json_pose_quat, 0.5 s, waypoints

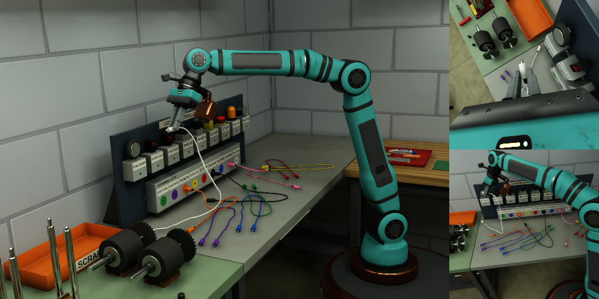R 481 679 348, 3 51 -86, 100 -10 -2, 13. Camera -695 1761 668, 64 -72 -25, -75 -65 -5
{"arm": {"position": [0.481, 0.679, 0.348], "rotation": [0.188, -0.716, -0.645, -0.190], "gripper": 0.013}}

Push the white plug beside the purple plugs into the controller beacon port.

{"arm": {"position": [0.513, 0.525, 0.324], "rotation": [0.159, -0.801, -0.538, -0.211], "gripper": 0.000}}
